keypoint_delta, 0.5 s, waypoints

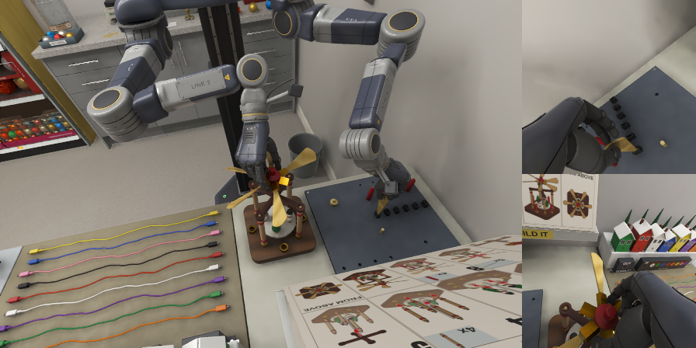R -16 462 386, 30 95 -10, -42 3 -91, 33, tips 15 13 124, 15 80 125, 6 44 75, -10 41 66, -21 39 60. L 290 594 407, -1 100 0, -98 -1 -19, 10, tips 15 -34 125, 24 -59 126, 6 -59 126, -10 -40 66, -22 -39 59. Base. Camera 708, -7 76 65, 100 9 0

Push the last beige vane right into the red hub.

R500500500498499495502499503t500500500i500500500m500501500l500499500 L499505499512501503493500499t500495500i500505500m500506500r500500500l500500500 B500500500
